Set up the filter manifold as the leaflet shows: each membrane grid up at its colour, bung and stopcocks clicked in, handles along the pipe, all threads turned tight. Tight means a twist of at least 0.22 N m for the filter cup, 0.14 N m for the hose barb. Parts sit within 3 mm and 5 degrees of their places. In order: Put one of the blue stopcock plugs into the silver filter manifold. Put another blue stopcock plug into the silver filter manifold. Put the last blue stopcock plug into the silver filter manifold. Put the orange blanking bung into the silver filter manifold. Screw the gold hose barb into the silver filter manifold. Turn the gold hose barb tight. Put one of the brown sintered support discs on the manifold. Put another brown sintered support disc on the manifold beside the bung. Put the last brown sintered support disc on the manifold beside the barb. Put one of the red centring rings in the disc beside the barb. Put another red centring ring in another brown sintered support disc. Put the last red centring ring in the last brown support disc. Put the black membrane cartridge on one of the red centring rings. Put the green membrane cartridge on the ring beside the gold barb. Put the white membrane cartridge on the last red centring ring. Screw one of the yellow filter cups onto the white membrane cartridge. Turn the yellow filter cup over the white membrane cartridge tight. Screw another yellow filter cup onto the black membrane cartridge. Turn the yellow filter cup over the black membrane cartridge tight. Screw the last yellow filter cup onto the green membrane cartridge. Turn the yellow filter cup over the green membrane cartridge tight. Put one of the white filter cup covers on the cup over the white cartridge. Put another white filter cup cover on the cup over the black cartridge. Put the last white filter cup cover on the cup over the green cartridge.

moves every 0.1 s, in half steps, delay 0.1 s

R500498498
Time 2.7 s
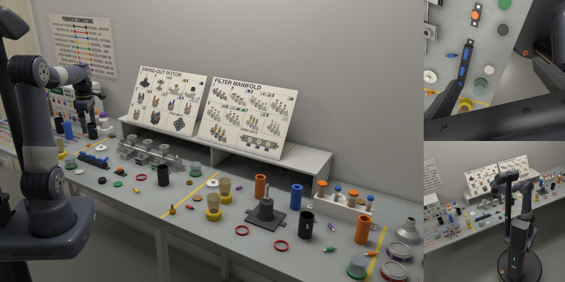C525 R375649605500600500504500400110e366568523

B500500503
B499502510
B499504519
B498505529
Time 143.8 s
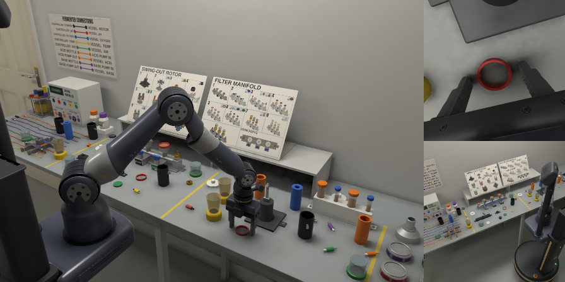C525 R533711511500600501585500447073e479588498

hold
hold
hold
hold
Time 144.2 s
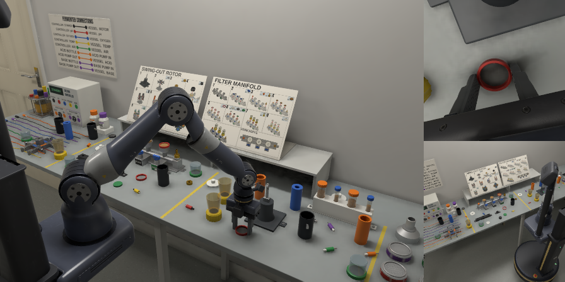C525 R533711511500600501585500447048e480588498

hold
R498486500500500500490
R498468500
R498442502
R497422503
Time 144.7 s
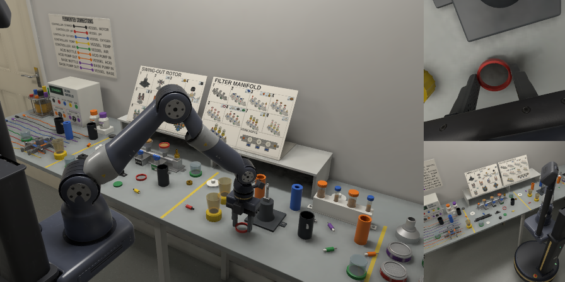C525 R533706511500600501585500447048e478586498

R498406510
R496400518
R495398532
R492406545
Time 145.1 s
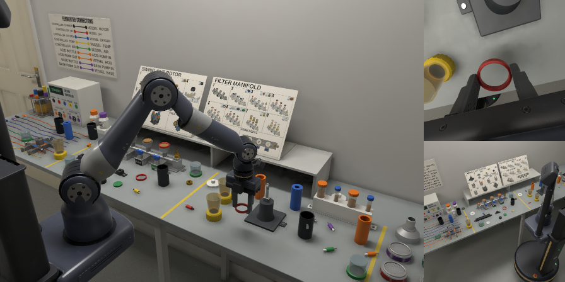C525 R533686514500600501585500447048e469576497

R490424567
R486446583
R485472597
R484492601
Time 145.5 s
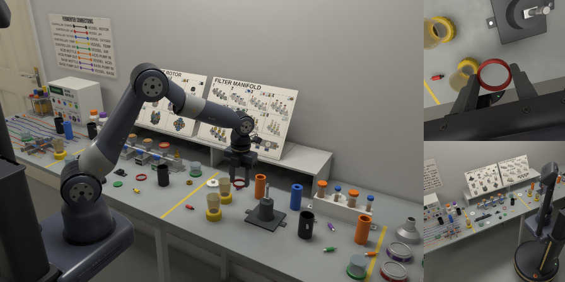C525 R530671530500600500585500447048e462571501

R483506597
R486508583
R490512557
R493512531
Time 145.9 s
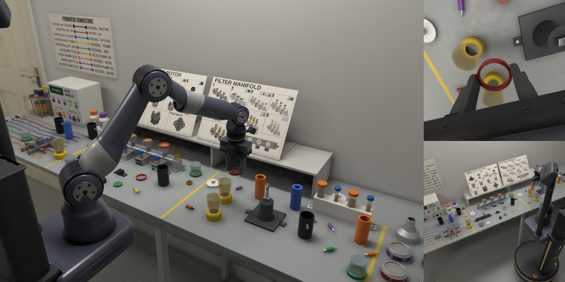C525 R527672550500600500585500447048e462575511

R497508512
hold
hold
hold
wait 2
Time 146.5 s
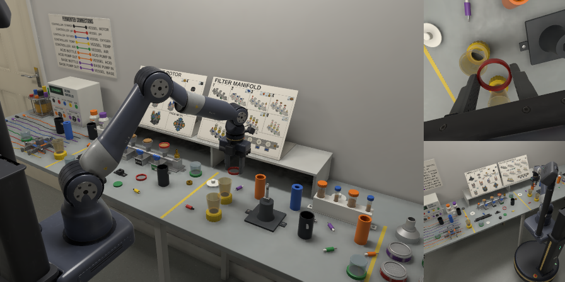C525 R527674553500600501585501447048e462576514

hold
R499498496
hold
R500498498
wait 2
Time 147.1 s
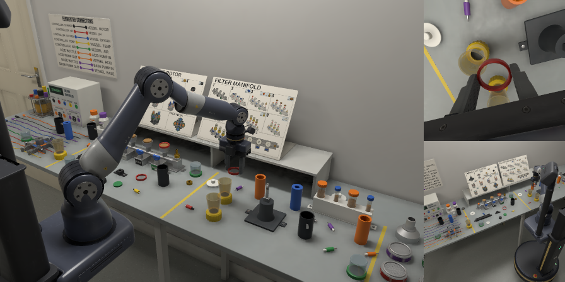C525 R527673553500600501585501447048e462576514

B501504500
B502511500
R496498501 B503520500
B504527500
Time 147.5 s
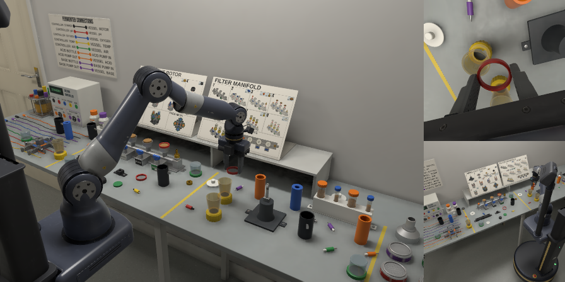C525 R525674555500600501585501447048e461576515

B505535500
B506541500
B507548500
B508553500
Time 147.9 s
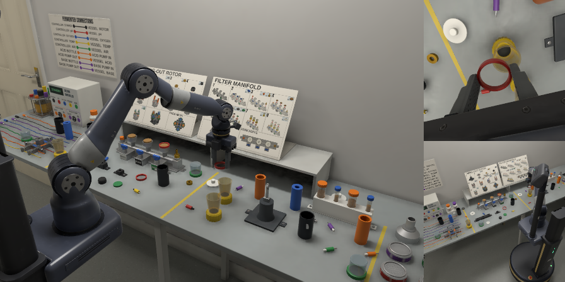C525 R512673565500600501585501447048e449576525

B509558500
B510562500
B510566500
B511568500
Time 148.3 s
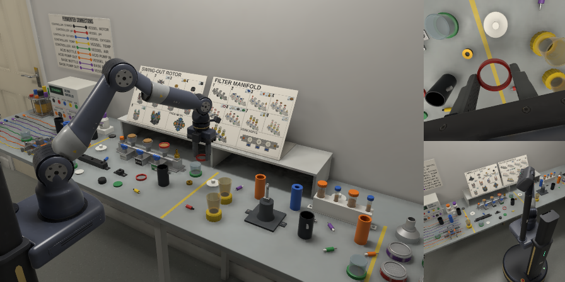C525 R492673583500600501585501447048e430576541

B511568500
B510568500
B510568500
B510566501
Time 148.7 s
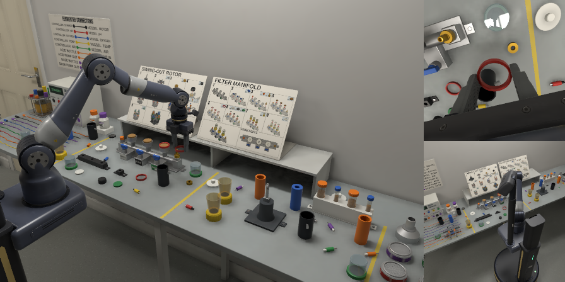C525 R469673603500600501585501447048e407576561

B510565501
B510560500
B509556500
B508551500
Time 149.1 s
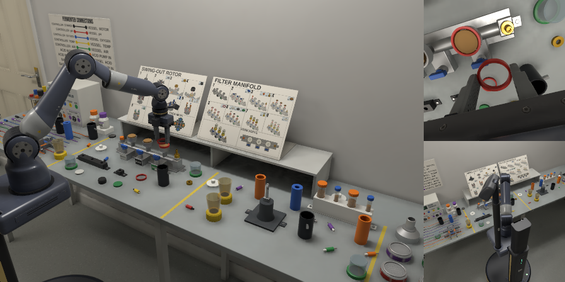C525 R447673621500600501585500447048e385576580

B507545500
B506538500
B505533500
B504525500
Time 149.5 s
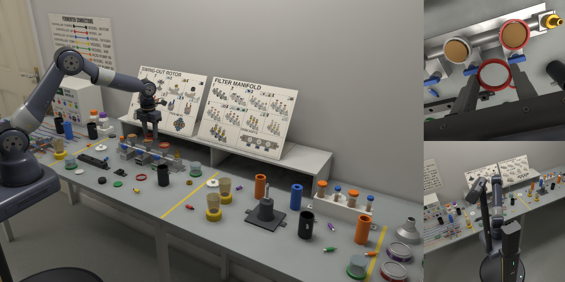C525 R432673634500600501585500447048e369576593

B502517500
B501509500
hold
hold
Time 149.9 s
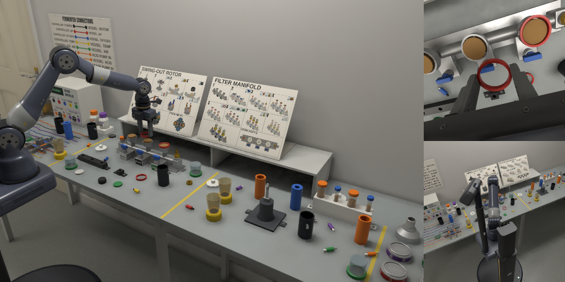C525 R427673638500600501585500447048e363576599

hold
hold
hold
R498500510
R495502523
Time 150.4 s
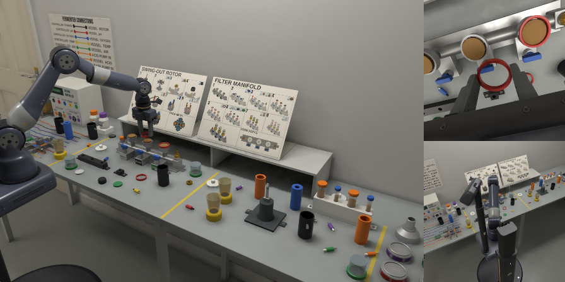C525 R428673638500600501585501447048e363576599

R491510541
R491518549
R494522536
R497522516
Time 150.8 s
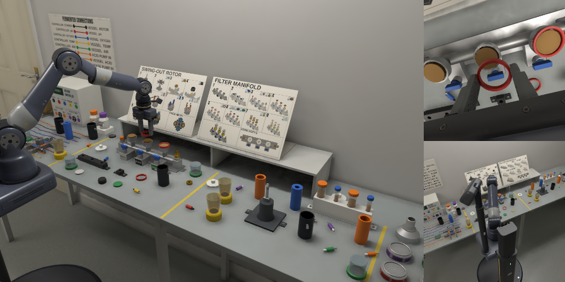C525 R426676646500600500585501447048e363579603

R497512503
R498504500
hold
hold
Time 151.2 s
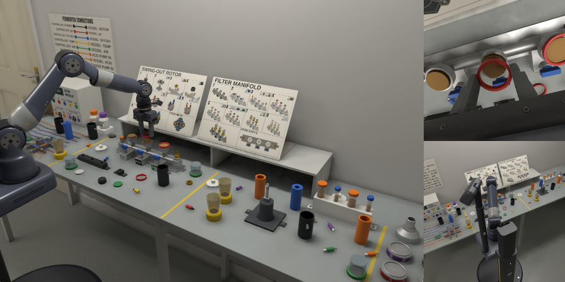C525 R426679648500600501585501447048e364581605

R498508498
R498520500
R500524500
R500522500
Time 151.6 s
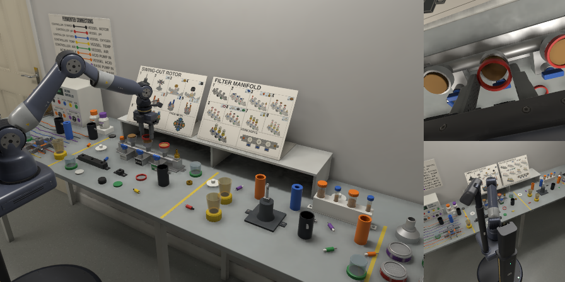C525 R426682649500600501585501447048e365582606

R498518498
R498514498
R498508498
hold
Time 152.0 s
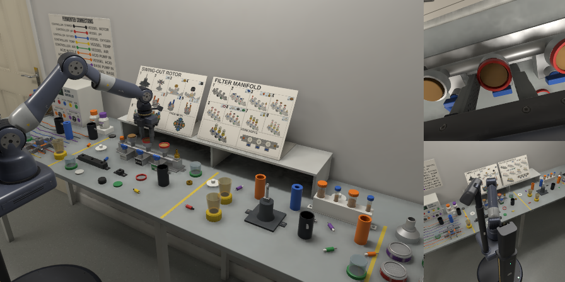C525 R426686649500600501585501447048e366584607

hold
hold
R498498500500500500516
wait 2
R500498498
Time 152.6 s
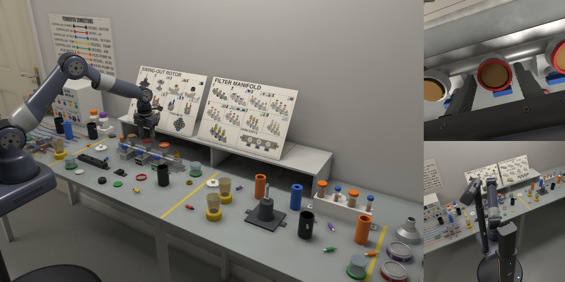C525 R426686649500600501585501447063e366584607

hold
hold
hold
R498488498
R497474493
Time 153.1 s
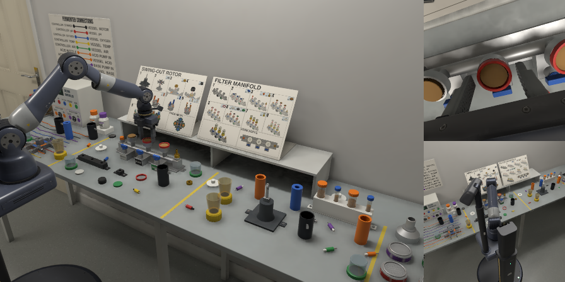C525 R426686649500600501585501447064e366584607

R498464473
R499460449500500500509
R498468424
R495480407
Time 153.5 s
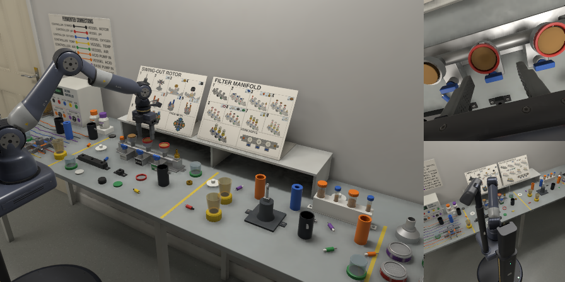C525 R426678641500600501585501447071e364579602

R496492397
R497502399
R496518403
R495534409
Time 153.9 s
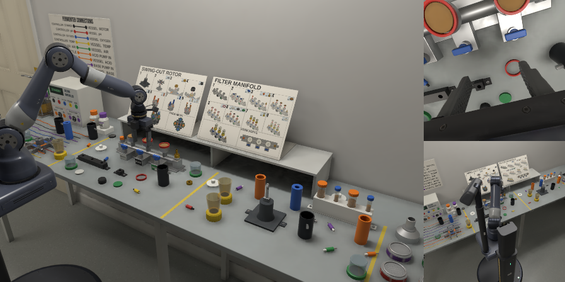C525 R426678619500600501585501447073e361572591

R496556421
R499574440
R498580463
R498574481
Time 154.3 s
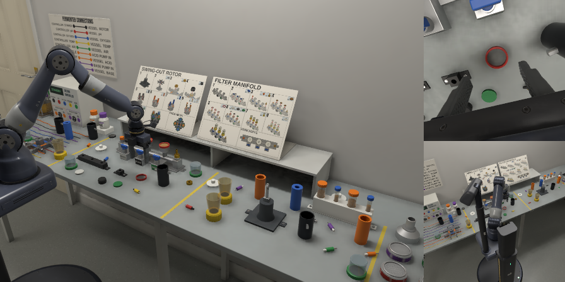C525 R425691604500600501585501447073e366573585

R498554491
R499532496500502498500
R498514498
R498504500500500500500
